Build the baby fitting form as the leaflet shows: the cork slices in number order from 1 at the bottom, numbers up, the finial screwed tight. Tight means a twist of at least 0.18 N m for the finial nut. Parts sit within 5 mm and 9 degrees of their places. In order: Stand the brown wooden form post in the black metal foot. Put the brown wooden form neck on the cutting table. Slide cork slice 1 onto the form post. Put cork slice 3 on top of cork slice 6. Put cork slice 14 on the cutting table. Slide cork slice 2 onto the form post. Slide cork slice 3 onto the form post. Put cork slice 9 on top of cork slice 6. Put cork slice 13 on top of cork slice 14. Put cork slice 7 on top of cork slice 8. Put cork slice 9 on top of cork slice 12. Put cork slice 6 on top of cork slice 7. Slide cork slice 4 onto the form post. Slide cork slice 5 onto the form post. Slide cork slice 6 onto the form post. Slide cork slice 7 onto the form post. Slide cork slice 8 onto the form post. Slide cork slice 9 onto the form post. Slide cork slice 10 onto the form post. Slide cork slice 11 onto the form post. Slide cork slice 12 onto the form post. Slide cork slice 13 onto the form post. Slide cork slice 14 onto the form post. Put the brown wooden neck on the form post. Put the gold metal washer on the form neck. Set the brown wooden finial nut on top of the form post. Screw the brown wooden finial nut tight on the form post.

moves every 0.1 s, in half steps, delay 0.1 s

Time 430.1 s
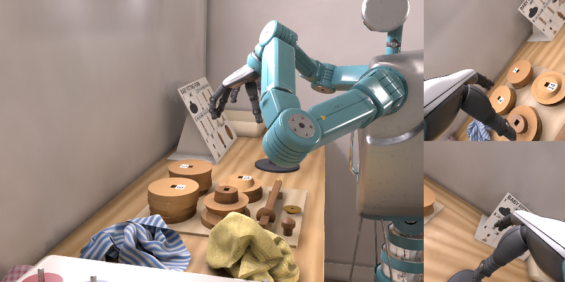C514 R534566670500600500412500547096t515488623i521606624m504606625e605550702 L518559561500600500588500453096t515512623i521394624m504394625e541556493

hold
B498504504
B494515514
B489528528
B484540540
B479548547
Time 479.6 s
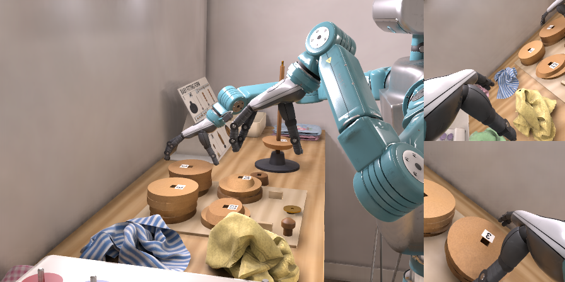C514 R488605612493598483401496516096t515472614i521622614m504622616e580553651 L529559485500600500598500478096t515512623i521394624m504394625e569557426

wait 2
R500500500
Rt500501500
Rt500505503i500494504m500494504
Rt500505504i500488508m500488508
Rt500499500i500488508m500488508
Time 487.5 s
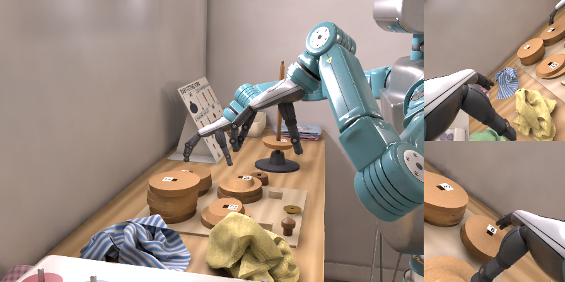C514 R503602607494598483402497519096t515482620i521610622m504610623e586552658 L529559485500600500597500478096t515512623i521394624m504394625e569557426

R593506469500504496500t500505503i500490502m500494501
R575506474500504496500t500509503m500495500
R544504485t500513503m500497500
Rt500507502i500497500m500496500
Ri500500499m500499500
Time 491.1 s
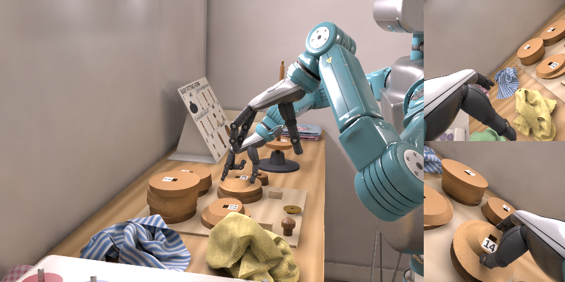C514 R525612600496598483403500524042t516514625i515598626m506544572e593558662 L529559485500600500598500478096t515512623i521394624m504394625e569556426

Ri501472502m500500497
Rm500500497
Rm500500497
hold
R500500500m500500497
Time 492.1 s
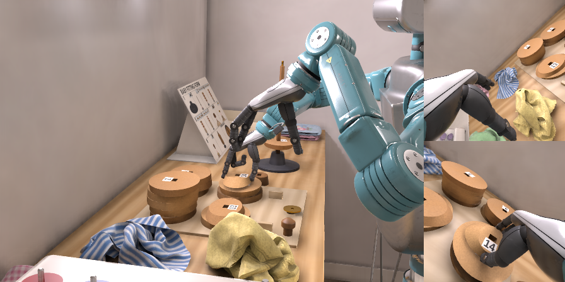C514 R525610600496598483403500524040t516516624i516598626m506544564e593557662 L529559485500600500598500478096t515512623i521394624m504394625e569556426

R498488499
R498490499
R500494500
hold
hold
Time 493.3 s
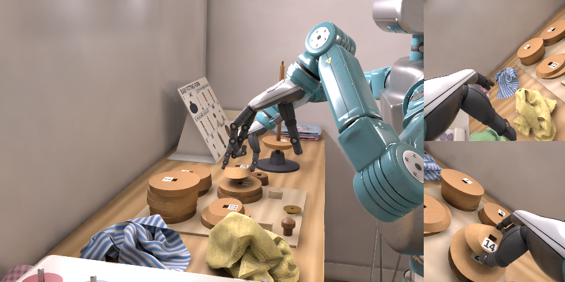C514 R525602601496598482403500523040t515516624i516598626m506545563e594552664 L529559485500600500598500478096t515512623i521394624m504394625e569557426

R502506595487494501500
R492524606489496500500
R481530603e546494520
R469536595500502500500e520496509
R460540590506504501500
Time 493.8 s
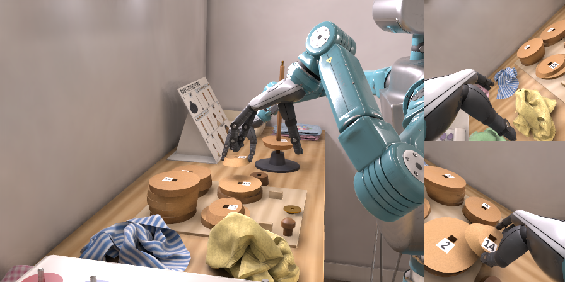C514 R524603624498596473402503519040t515516624i516598626m506545563e610550673 L529559485500600500598500478096t515512623i521394624m504394625e569557426

R454546585511506500500
R450546578511508500500
R454540565511508500500
R462532551511508500500
R479520528508504501500
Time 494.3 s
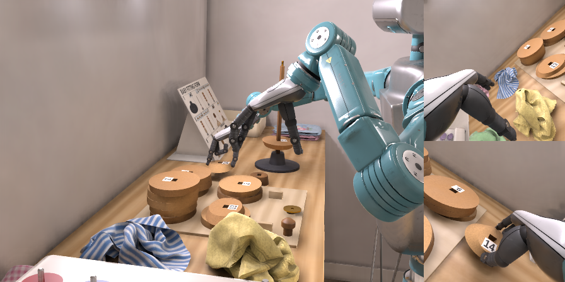C514 R512615646497598480403502524040t515516624i516597626m506545563e606553671 L529559485500600500598500478096t515512623i521394624m504394625e569557426

R491506509
hold
hold
R501514498501500503500
R501526498503498503500
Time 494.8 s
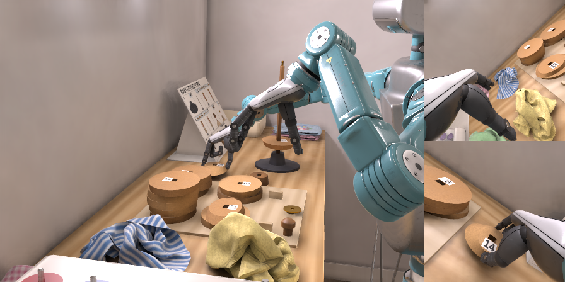C514 R509617650496599483403500526040t515516624i516597626m506545563e604554670 L529559485500600500598500478096t515512623i521394624m504394625e569557426

R501526498
R500518500
R500510500
hold
hold
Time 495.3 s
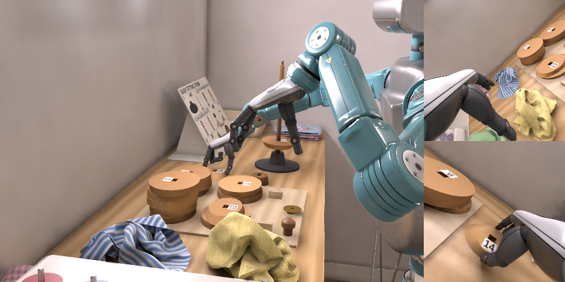C514 R509622650494599485403498525040t515516624i516597626m506545563e604557669 L529559485500600500598500478096t515512623i521394624m504394625e569557426

R500502500t502520496i500480502
Rt501507499i500493501
Rt500499500i500501500
R500500500t500499500i500501500
R500498500t500498500i501501500
Rt500498500i500501500
Rt500497500i500502500
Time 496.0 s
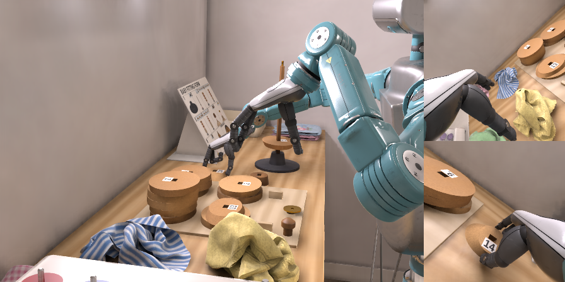C514 R509622650494599485403498525044t515514624i516600626m506545563e604557669 L529559485500600500598500478096t515512623i521394624m504394625e569557426

Rt500498500
Rt500497500m500499502
Rt500492500m500499506
R500494500t500487500i500502500
R505470493499498502500t500483500i500504499m500500506
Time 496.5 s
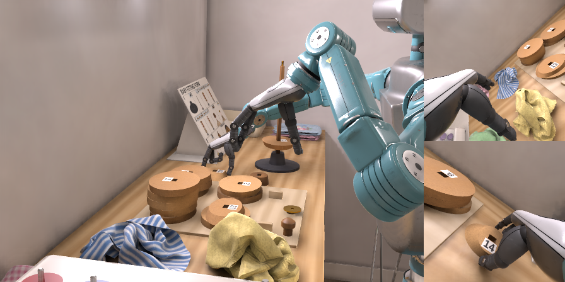C514 R509622650494599485403498525050t515508624i516602625m506543567e604557669 L529559485500600500598500478096t515512623i521394624m504394625e569557426

R513446482500496504500t500484499m500500506
R530446457500492509500t500488498e529476517
R545462433501488512500
R552472418501486513500
R550478413500488511500
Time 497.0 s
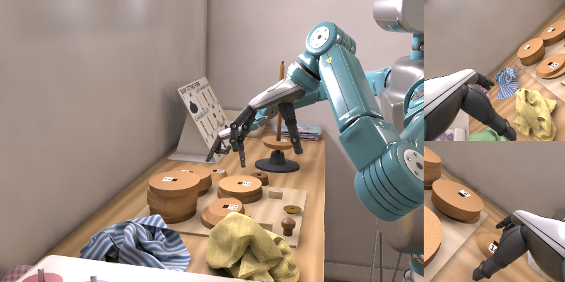C514 R516611639488598485402491518071t515489623i516605624m506543574e610553673 L529559485500600500597500478096t515512623i521394624m504394625e570556426

R542484409499492506500
R535486406498494504500
R524494401497500497500
R512500403498506490500e439514471
R501506415498508486500e429510462
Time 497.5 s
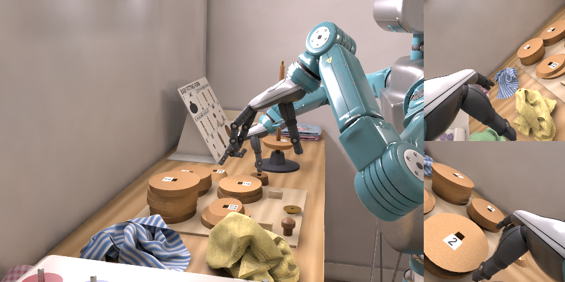C514 R525607614486598483402488515071t515488623i516605624m506543574e609556672 L529559485500600500598500478096t515512623i521394624m504394625e569556426

R493508436498510486500
R496506465500508491500
R499502488
hold
hold
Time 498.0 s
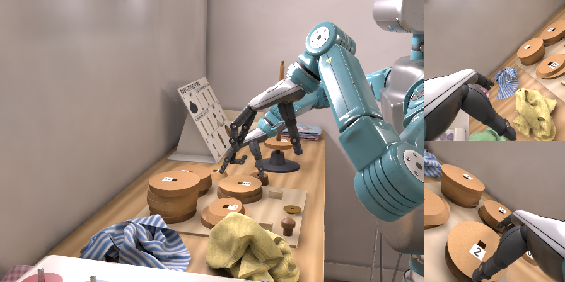C514 R525609603492598483402496521071t515488623i516605624m506543574e597558665 L529559485500600500598500478096t515512623i521394624m504394625e569556426

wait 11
Rt500499500i500502499m500500501
Rt500494498i501508497m499502510
Rt500487493i503515492m498524533
Rt501481488i505522486m498562539
Rt499482487m499576526
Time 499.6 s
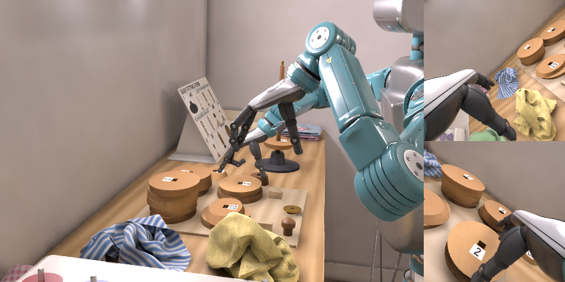C514 R525609603492598483402496520089t515479619i517614620m505552596e597558665 L529559485500600500598500478096t515512623i521394624m504394625e569557426

Ri503512489m500567502
Rt500494494
Rt500497497
hold
R500508500t500505504i500493505m500495505
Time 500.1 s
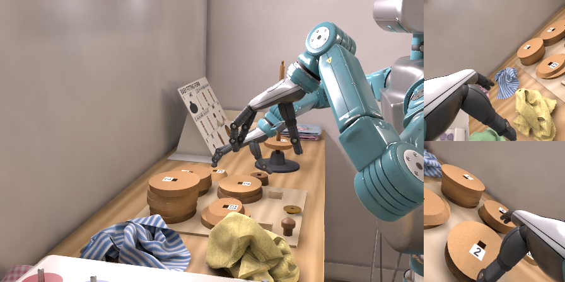C514 R525609603492598483402496520096t515464607i521630608m504630608e597558665 L529559485500600500598500478096t515512623i521394624m504394625e569557426

R500524500t500512509m500489510
R500534500t500511508i500494505
R500530500t500505504i500495504m500494504
R500526500t500499499i500496503m500498501
R500524500t500498499i500496503
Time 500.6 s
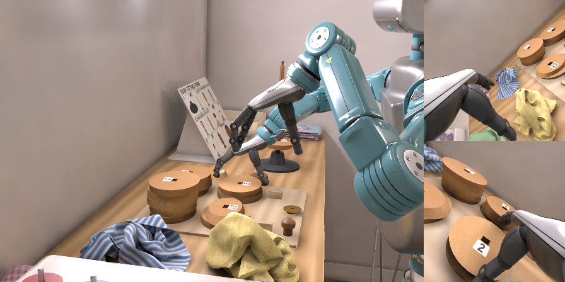C514 R525615603492598483402496520096t515474615i521622614m504619617e597561664 L529559485500600500598500478096t515512623i521394624m504394625e569557426

R500518500t500499500
Rt500501501
R500502500t500502501
Rt500501500i500498502m500498501
Rt500501500i500499500m500499500
Rt500503502i500495503m500495503
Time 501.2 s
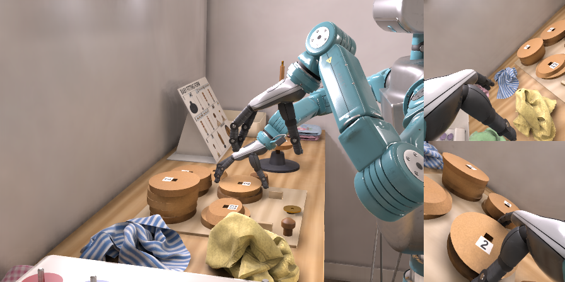C514 R525618603492598483402496520096t515474615i521618617m504619618e598563664 L529559485500600500598500478096t515512623i521394624m504394625e569557426

Rt500510506i500490506m500490506
Rt500511507i500489507m500489507
Rt500506504i500499501m500488505
Rt501499499i500497501m500498501
R500504500499500497500t501507501i500488504m500501499
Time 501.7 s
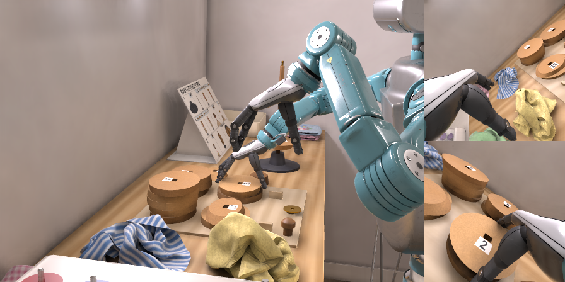C514 R525617603492598483402495520096t514477618i521616620m504608625e598563664 L529559485500600500598500478096t515512623i521394624m504394625e569556426

Rt501515504i500484505m500499499
R503506499t500517505i500485505m500497500
Ri500485505
R503506499t499515505i499484505
R503504499t500516504m500497500
R503498499t500517504i499483505m500496500
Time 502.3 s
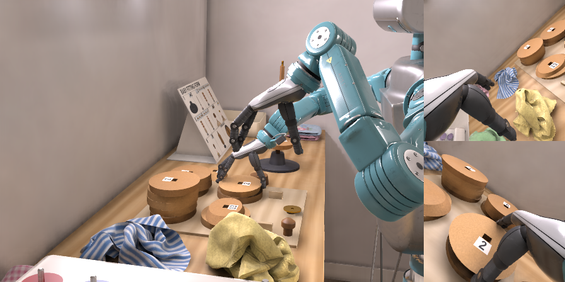C514 R525617603491598483402495521096t515480619i521613621m504607624e598563664 L529559485500600500598500478096t515512623i521394624m504394625e569557426

R501490498
R501472503
R505446509t498514503i499484504m501492501e501466513
R510428522501496498500t500513503i500489502m500491503e512452523
R517414540501492498500t500512503i500493501m500492502
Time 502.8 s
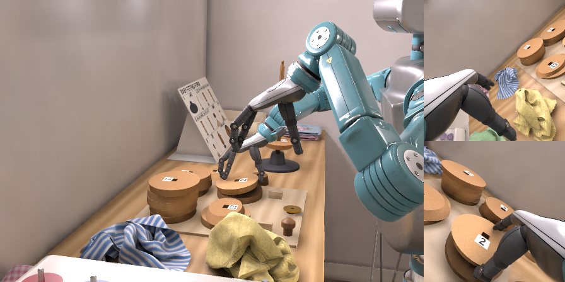C514 R525610603492598483402496521090t515494622i520594627m504604624e598559665 L529559485500600500598500478096t515512623i521394624m504394625e569557426

R524408554500490500500t501510503m500494502
R496520489500502500500t500516503i500497499m500492500
R484560462t500513502i500500499
Ri500501499
Rt500505500i500503498
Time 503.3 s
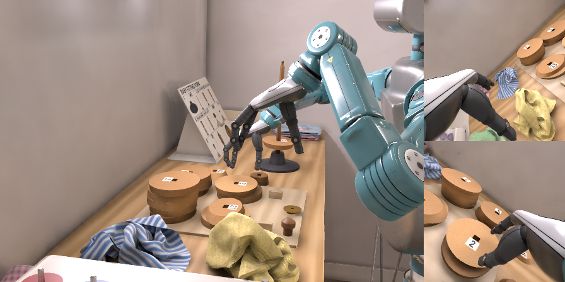C514 R527604606493598483402496518060t516512627i520581629m504593626e600556668 L529559485500600500598500478096t515512623i521394624m504394625e569557426

Rt500502500
R499502497500502500500t500476498i501519497m500509500
R494502493500512500500t500470496i501524496m500515500
R493500490500524500500t500468493i501525494m500519497
R490500487500532500500t500477492i500522490m500518493e467506476
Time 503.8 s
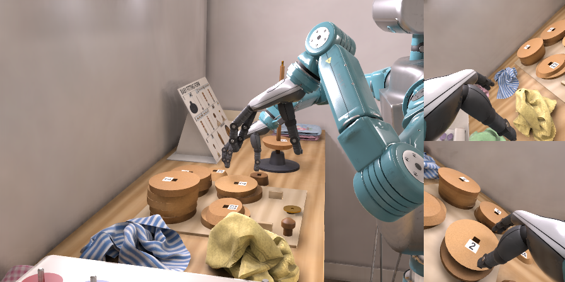C514 R526604605492598483403496522084t516500626i521597627m504599626e599556667 L529559485500600500598500478096t515512623i521394624m504394625e569557426

R489500484500534500500t501484491i500514492e462506472
R490500487500530500500t499490494i500512493m500509494
R493500490500524500500i500508495
R496500494500514500500i500507495
Ri500506495
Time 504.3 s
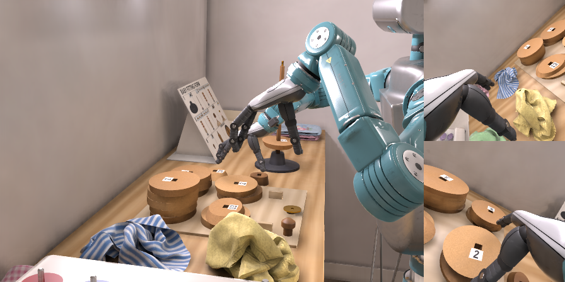C514 R524604602488598486412496548096t515475616i521616620m504619618e590558660 L529559485500600500598500478096t515512623i521394624m504394625e569557426

Ri501505496
Ri501504496
Ri501504496
Ri500504496
hold
Ri500504497
Ri500503497
Ri500503497
Ri500503497
Ri500504497
Ri500504497
Ri501504497
Ri501504497
Ri501504497
Ri500504497
R500502500i500504497
R500518500i500504497
R500536500i500503497
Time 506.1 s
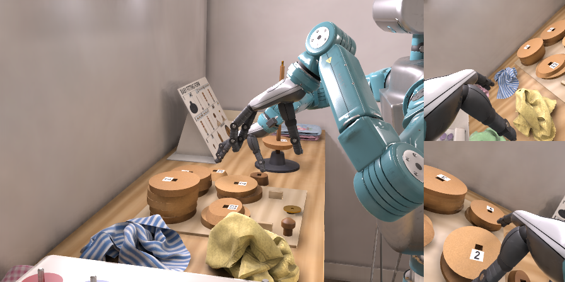C514 R524604602488598486413496549096t515474615i521619618m504620617e590558659 L529559485500600500598500478096t515512623i521394624m504394625e569557426

R498546499i500503497
R497546501i500503497
R499546502500498500500i500504497
R500542500i500504497e503514497
R500526500i500504497
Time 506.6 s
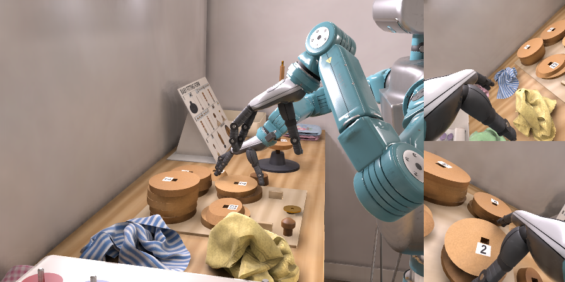C514 R523615602488598486413496549096t515474615i521618618m504620617e591564658 L529559485500600500598500478096t515512623i521394624m504394625e569557426

Ri500502498
Ri500502497
Ri501502496
Ri501504496
Rt501502501i500493504m500498502
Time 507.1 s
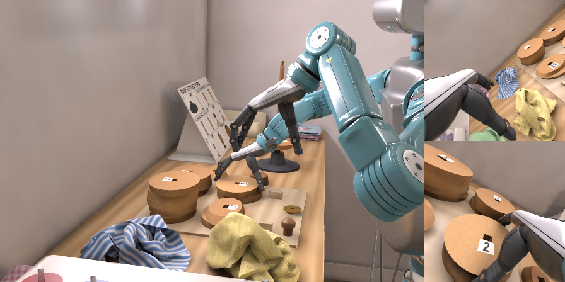C514 R523618602488598486413496549096t515474615i521619617m504620617e591565658 L529559485500600500598500478096t515512623i521394624m504394625e569557426

Rt501508505i500488508m500492505
Rt500512507i500485509m500488508
Rt500506504i500492504m500487506
Rt501499498i500497500m500488504
Rt501513505i499488505m500500499
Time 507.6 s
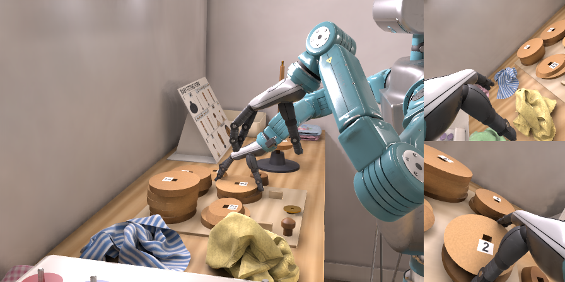C514 R523618602487598486413496549096t514476618i522615620m504610624e591565658 L529559485500600500598500478096t515512623i521394624m504394625e569557426

Rt500527509i499485506m500501499
Rt500535511i499481506m500499499
Rt501533509i499482506m500496500
Ri499480506m500494500
R498504499t502529508
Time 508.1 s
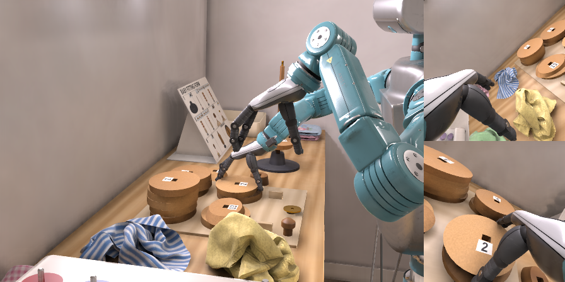C514 R523617602488598486413496549096t514479619i522614621m504609623e591565658 L529559485500600500598500478096t515512623i521394624m504394625e569557426

R500500500
R500492500
R500482500
R502456505
R505430513t500527507m501492502
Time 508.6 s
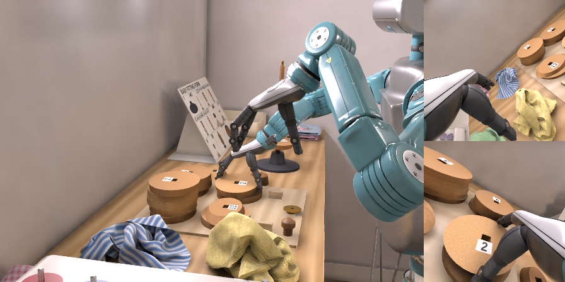C514 R523616602488598486413496549096t515480619i522614621m504609623e591564658 L529559485500600500598500478096t515512623i521394624m504394625e569557426

R512414532500496500500e520450533
R522410549500492500500e541442546
R528410560500490500500e556444551
R530410561500490500500
R529412563500490500500
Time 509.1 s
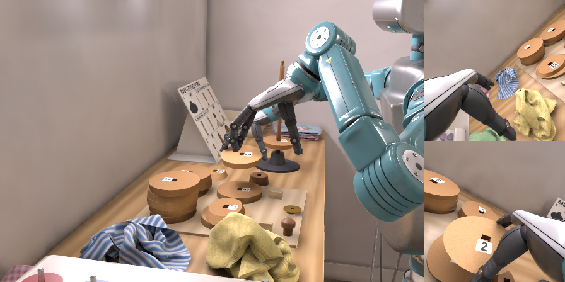C514 R528594612488598485411496545096t515481620i522614621m504610623e599552668 L529559485500600500597500478096t515512623i521394624m504394625e569557426

R529412563500490500500
R529412563500490500500
R529412563500490500500t500525507m501491501
R529412563500490500500
R529410563501490498500
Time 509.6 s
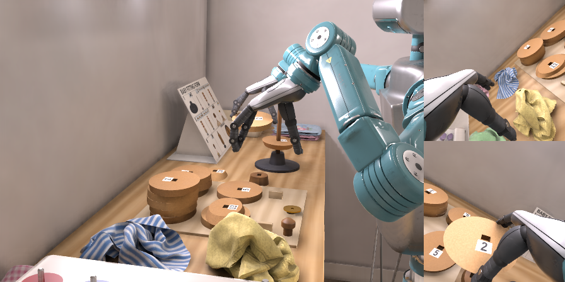C514 R536570629489598484407495536096t515481620i522614621m504610623e617541676 L529559485500600500598500478096t515512623i521394624m504394625e569557426

R529410563501490498500
R529412563500490500500
R529412563500490500500e535474505
R529412563500490500500e523476502
R529412563500490500500
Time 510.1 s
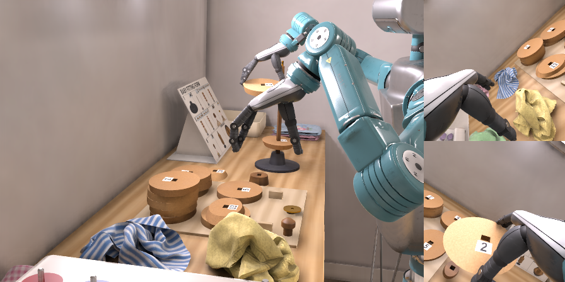C514 R544547645491598483404495527096t515480619i522613621m504609623e628535679 L529559485500600500598500478096t515512623i521394624m504394625e569557426

R530418566500490500500
R534430576500492500500
R541448586501494498500
R544474594t500525507i498480506
R545494596
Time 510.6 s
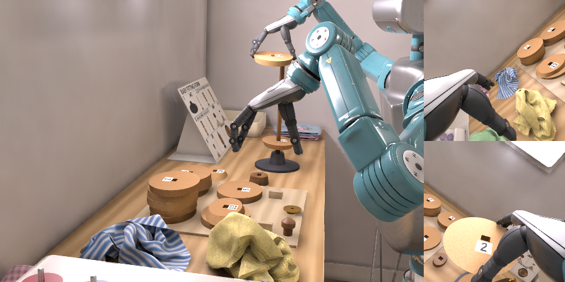C514 R553527665492598482402495518096t515480619i522613621m504609623e631531679 L529559485500600500598500478096t515512623i521394624m504394625e569557426

R541502590
R535504574
R520504544
R508500517
hold
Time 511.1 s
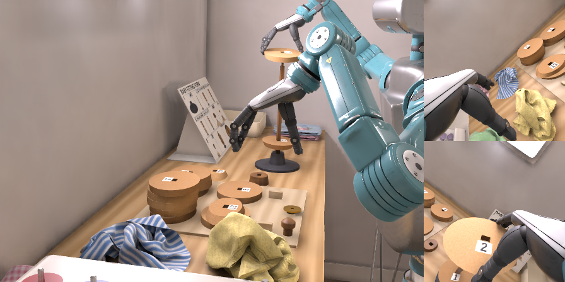C514 R562526685492598482402496518096t514480619i522613621m504609623e637532679 L529559485500600500598500478096t515512623i521394624m504394625e569557426

hold
R498502499500500500500
R500506500493500501500t500524507i497480506m502491502
R502510501486498502500
R502510501481498503500
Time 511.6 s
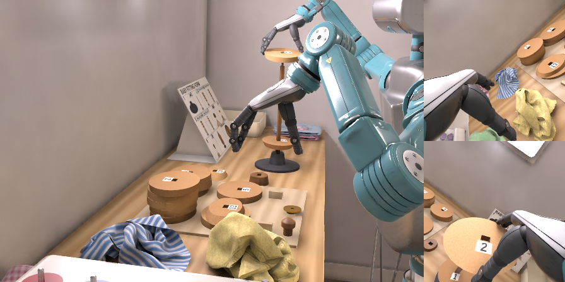C514 R562527686492598481402496518096t514480619i522613621m504609623e638532679 L529559485500600500598500478096t515512623i521394624m504394625e569557426

R502510501481498503500
R500510500488500501500
R500508500
R500508500
R500508500
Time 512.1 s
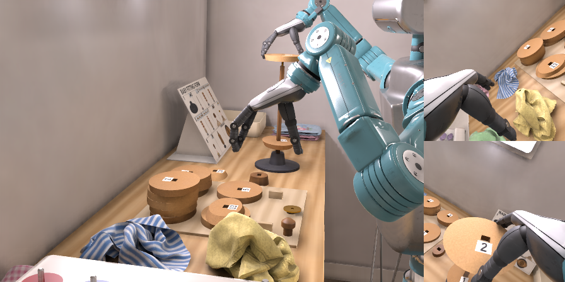C514 R563529685491595469402496518096t514479619i522613621m504609624e640534679 L529559485500600500598500478096t515512623i521394624m504394625e569557426

R500508500
R500508500
hold
hold
hold
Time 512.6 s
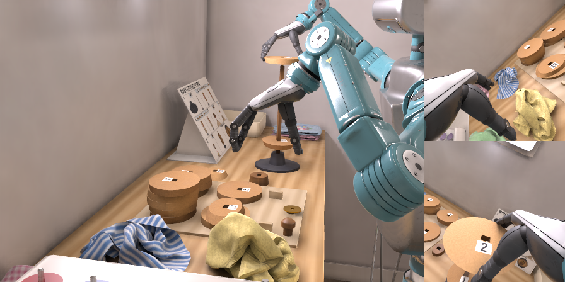C514 R563531685491595469402496518096t514479619i522613621m504609624e641534679 L529559485500600500598500478096t515512623i521394624m504394625e569557426

R500510500
R500520500t500523507i498481506m502490501
R500526500
R500528500
R500544500
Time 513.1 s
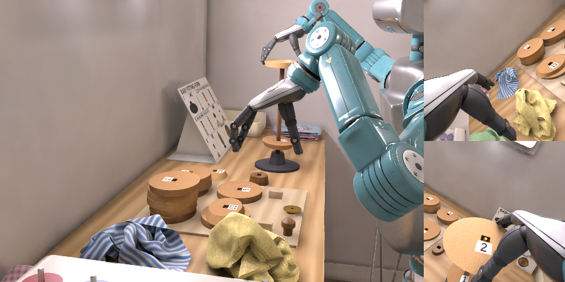C514 R563535685491595469402496518096t514479619i522613621m504609624e644535679 L529559485500600500598500478096t515512623i521394624m504394625e569557426

R500564500
R502578501
R502582501
R500584500
R500584500
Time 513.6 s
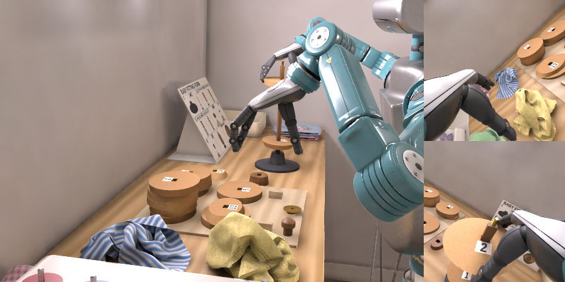C514 R563552685491595469402496518096t514479619i522613621m504609624e653537678 L529559485500600500598500478096t515512623i521394624m504394625e569557426

R500584500e524506495
R502584501e517510497
R500584500
R500584500
R500584500
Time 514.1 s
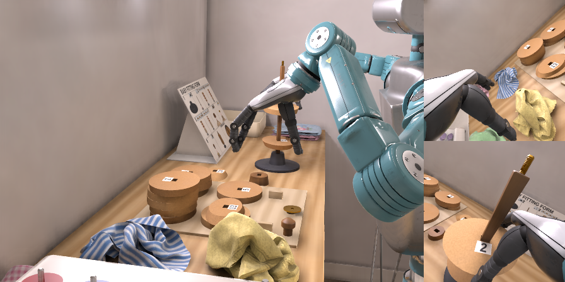C514 R563575685491595469402496518096t514479619i522612621m504608624e659538676 L529559485500600500598500478096t515512623i521394624m504394625e569557426

R500582500
R500574500
R500564500
R500546500t501523507i497483506
R500530500
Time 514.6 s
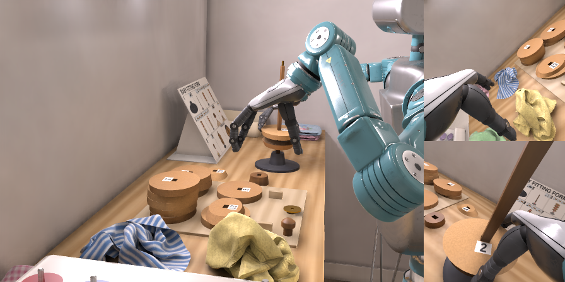C514 R563596685491595469402496518096t514479619i522612621m504608624e658539677 L529559485500600500598500478096t515512623i521394624m504394625e569557426

R502514501
hold
hold
R501502498
Rt500517505i498487504m501493501
